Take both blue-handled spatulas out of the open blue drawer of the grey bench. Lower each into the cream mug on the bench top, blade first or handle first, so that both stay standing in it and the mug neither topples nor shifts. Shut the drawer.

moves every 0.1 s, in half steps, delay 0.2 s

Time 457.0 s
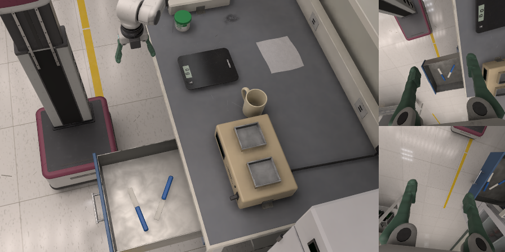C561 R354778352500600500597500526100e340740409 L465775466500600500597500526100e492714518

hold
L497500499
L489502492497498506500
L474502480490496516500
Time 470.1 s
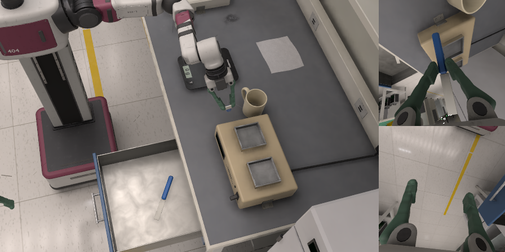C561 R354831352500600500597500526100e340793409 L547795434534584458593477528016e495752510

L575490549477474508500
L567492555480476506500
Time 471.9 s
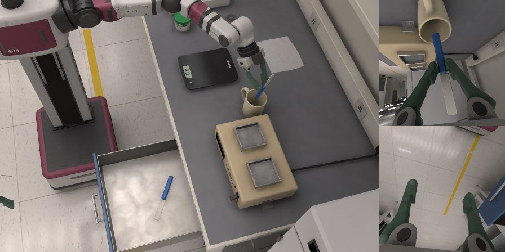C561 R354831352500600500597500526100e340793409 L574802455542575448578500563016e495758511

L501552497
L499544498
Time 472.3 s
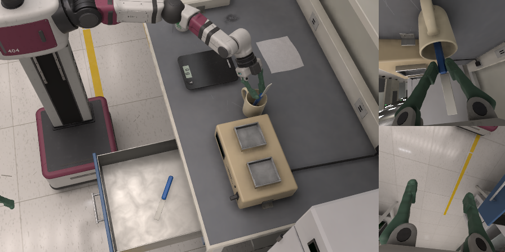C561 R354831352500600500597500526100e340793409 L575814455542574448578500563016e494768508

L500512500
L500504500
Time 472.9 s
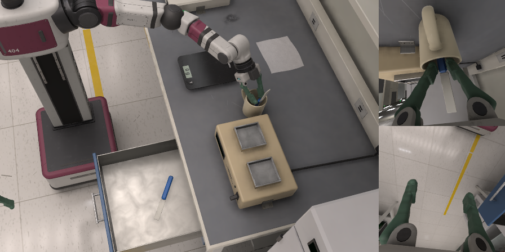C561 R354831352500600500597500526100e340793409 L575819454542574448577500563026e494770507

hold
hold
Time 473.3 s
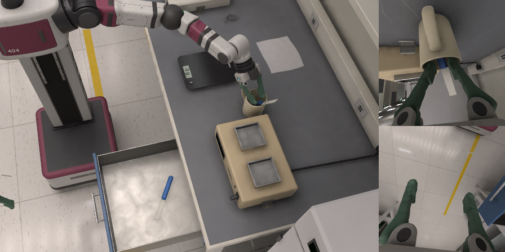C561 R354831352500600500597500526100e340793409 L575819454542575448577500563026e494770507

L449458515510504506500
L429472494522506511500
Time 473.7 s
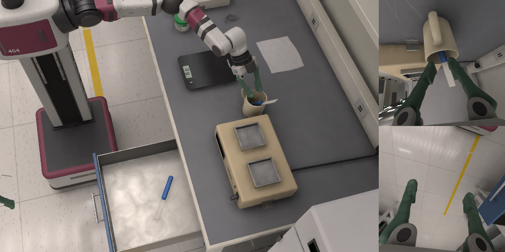C561 R354830352500600500597500526100e341793409 L567812458540578452578499562026e494754518

R501502497 L402524452521510514500
L401526457518512513504
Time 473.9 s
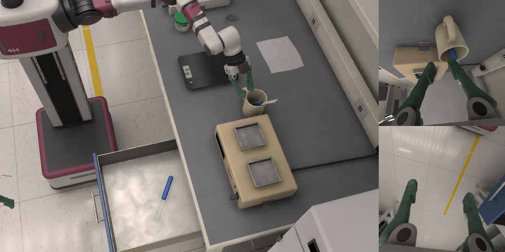C561 R354831352500600500597500526100e340793409 L557812454534585459580497560026e493751517

L401528462517512511500
L402532464515512508508
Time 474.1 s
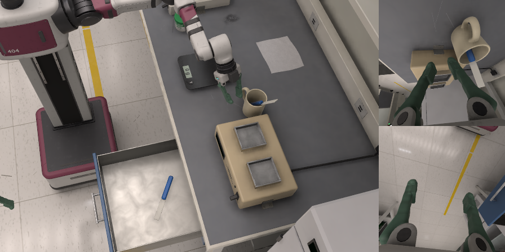C561 R354831352500600500597500526100e340793409 L547815449528589465583496556026e494753517

L403536461513510507500
L404536460510510506511
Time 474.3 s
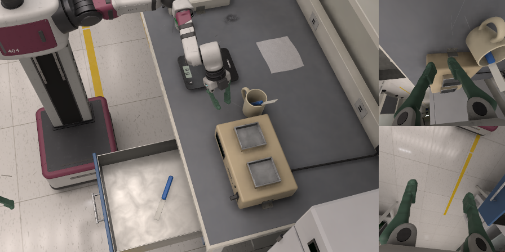C561 R354831352500600500597500526100e340793409 L536818445524592469585496552026e494760516

L406532454507512505500
R498500501 L407530452505512506504
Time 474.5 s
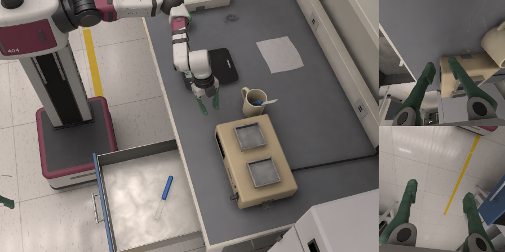C561 R354831352500600500597500526100e340793409 L525822441521594473587495549037e493771514

L409530446501512506500
L411528443501512506504
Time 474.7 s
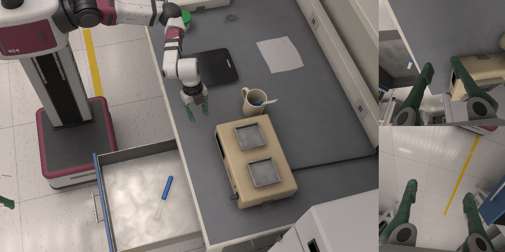C561 R354831352500600500597500526100e340793409 L515826436518595474589495545040e489784509

L416530438498512505500
L421534431497514506500
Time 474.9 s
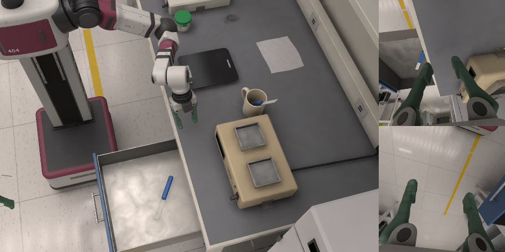C561 R354831352500600500597500526100e340793409 L505829430515595474591497541044e484796501

L433544429496516505500
L446556427495516503500
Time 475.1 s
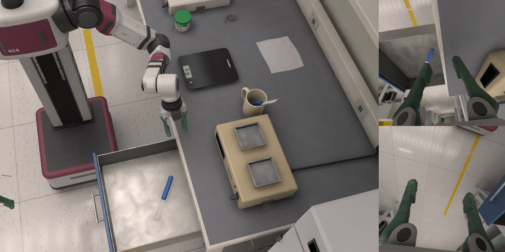C561 R354831352500600500597500526100e340793409 L496832423511595472593500536046e475806491

L459568427494516501500
L473574428493518499500
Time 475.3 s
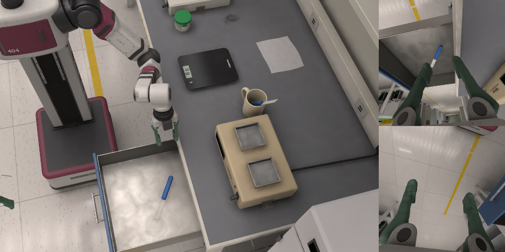C561 R354831352500600500597500526100e340793409 L489837415508595470595502530046e466812483

L490578433491518496500
L501576438491518496500
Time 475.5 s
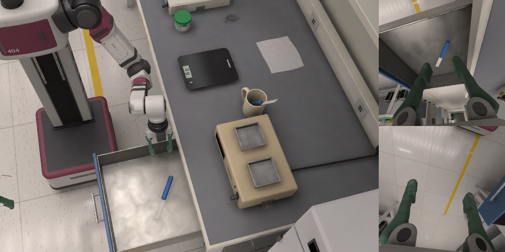C561 R354831352500600500597500526100e340793409 L485845406505595468597503524046e459815476

L506568452491516496500
L509558461491512496500
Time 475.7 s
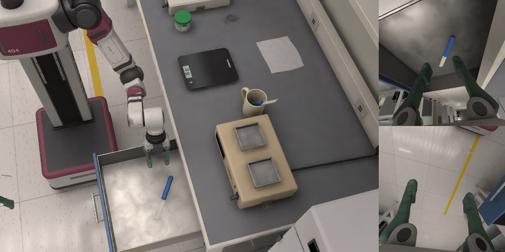C561 R354831352500600500597500526100e340793409 L484854399504594465599502517046e455815472

L510546472494508497500
L509534482494506497500
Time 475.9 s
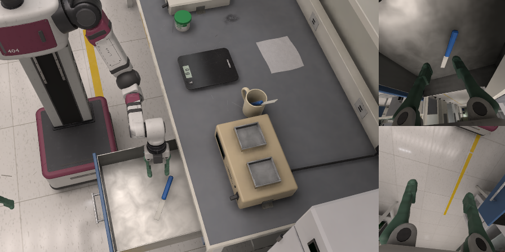C561 R354831352500600500597500526100e340793409 L484861394503593462599501511046e454814468

L507518492496504497500
hold
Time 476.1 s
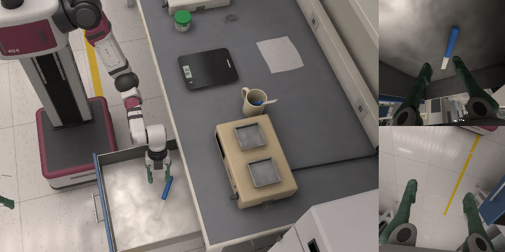C561 R354831352500600500597500526100e340793409 L485866391502592461600501508046e453814466

L504500503
hold
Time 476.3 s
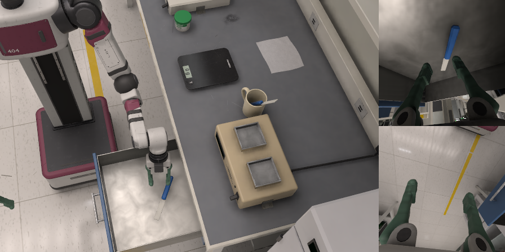C561 R354831352500600500597500526100e340793409 L485867390503591460600500506046e453813466

hold
hold
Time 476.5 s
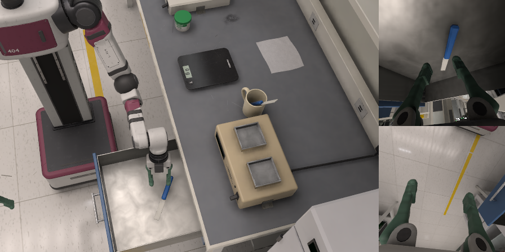C561 R354831352500600500597500526100e340793409 L485867390503591460600500506046e453813466

L511522499
L522542495
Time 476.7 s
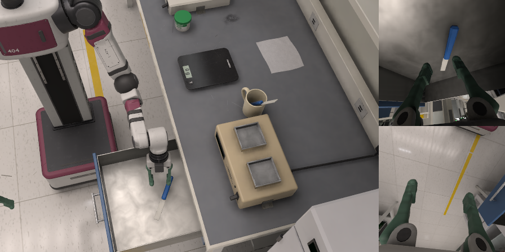C561 R354831352500600500597500526100e340793409 L486867390503591460600500507046e453813466

L527550495
L525546496
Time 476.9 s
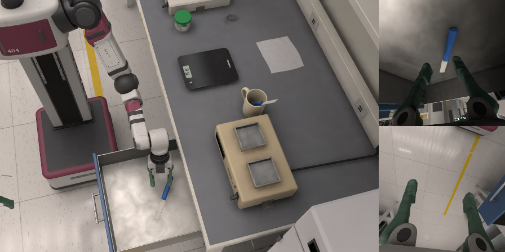C561 R354831352500600500597500526100e340793409 L488872390503591460600500507046e454812464

L520538499
L513524500
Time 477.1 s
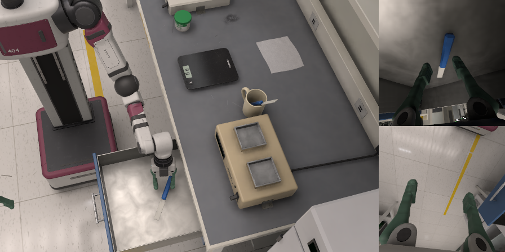C561 R354831352500600500597500526100e340793409 L491877389502591460600500506046e455809460

L507512501
hold
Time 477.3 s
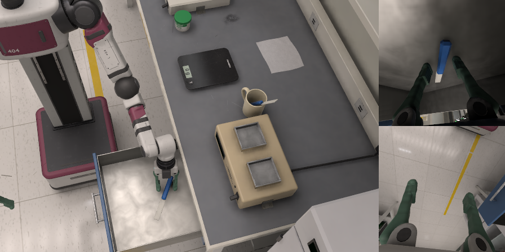C561 R354831352500600500597500526100e340793409 L492880389503591459600500506046e455807457

L500500500
L500500500500500500460
